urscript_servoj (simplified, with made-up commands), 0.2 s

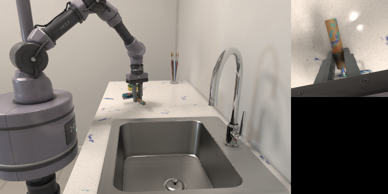R joints -36 46 94 -12 46 88, 441 295 951, 1 0 -100, -89 -45 0, 20. Torso joints 220. Camera 421 -885 1331, 5 95 -30, 100 -6 -1
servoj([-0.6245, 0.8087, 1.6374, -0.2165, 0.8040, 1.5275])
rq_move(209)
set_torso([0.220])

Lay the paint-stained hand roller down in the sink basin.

servoj([-0.6239, 0.7730, 1.6334, -0.2287, 0.8544, 1.5122])
rq_move(254)
